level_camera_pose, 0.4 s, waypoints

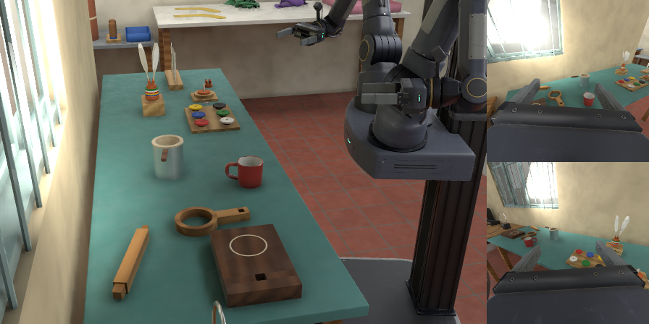R 169 436 1939, -76 7 -65, -65 -6 75, 110. L 276 384 1160, -97 7 21, 22 11 97, 110. Base. Camera 714, 0 43 90, 100 0 0
R542609735424507435435494575110 L569596540403507521522511597110 B500500500

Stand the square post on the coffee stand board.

B604464429
